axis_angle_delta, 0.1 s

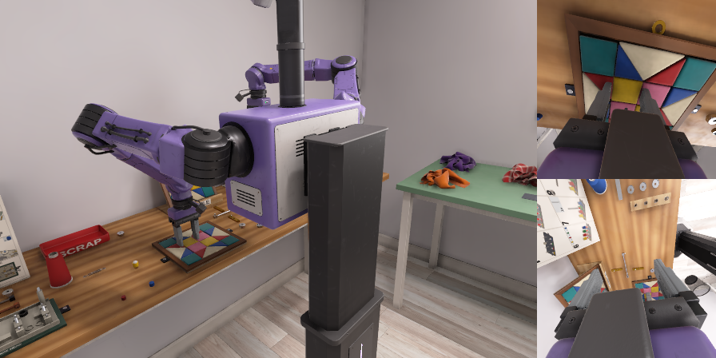R 510 -301 333, 0 0 -100, -100 -1 0, 94. L 431 129 28, 0 0 -100, 1 -100 0, 52. Base. Camera -496 593 577, 69 -64 -33, -69 -72 -5

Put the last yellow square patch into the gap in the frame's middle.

right position: 0.0 0.0 0.0
left position: -0.3 0.0 1.8; rotation: -0.89 0.33 0.31 0.1
base: 0.0 0.0 0.0
